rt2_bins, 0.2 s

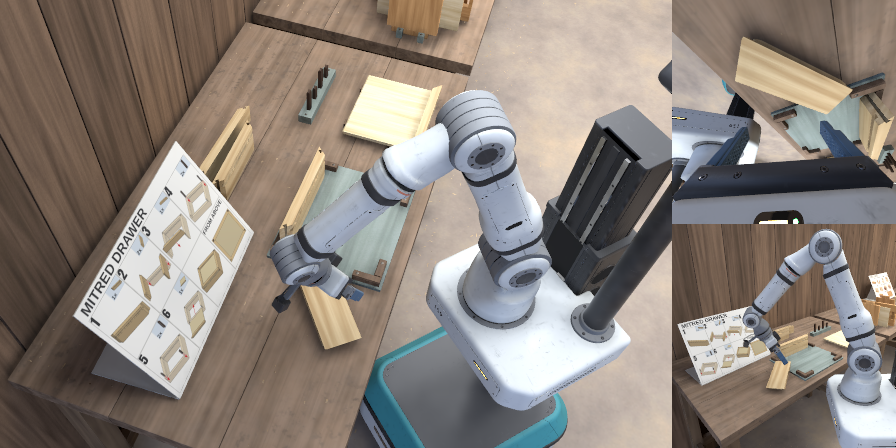R 370 -147 133, -47 -15 -87, 35 -94 -3, 102. Base. Camera 742 461 1303, -30 -50 -81, -88 48 3

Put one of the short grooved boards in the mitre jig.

0 129 131 122 122 143 173 19 128 128 128
